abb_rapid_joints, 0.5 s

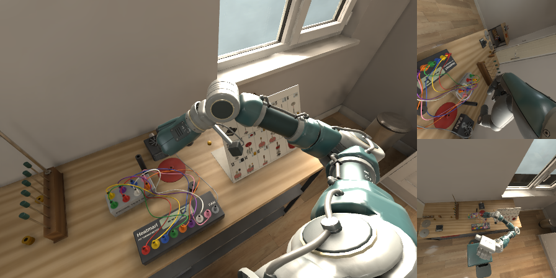R joints 36 59 -31 128 82 -67 -52, 451 -122 315, 47 3 -88, -8 100 -1, 15, tips 17 26 107, 17 68 108, 6 44 74, -10 40 66, -21 39 59. Torso joints 782. Base. Camera 120 -44 741, 57 -33 -76, -51 -86 0
MoveAbsJ [35.6,59.4,-31.0,128.3,82.2,-67.3,-52.1], vmax, fine, tool0;
g_MoveTo 15.0;
Set_thumb [17.0,25.6,106.8];
Set_index [17.1,67.8,108.1];
Set_middle [6.1,43.6,74.0];
Set_ring [-9.8,40.2,66.0];
Set_little [-21.3,38.6,59.1];
Set_torso [782.3];
Set_base [0.0,0.0,0.0];

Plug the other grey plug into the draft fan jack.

Stop;
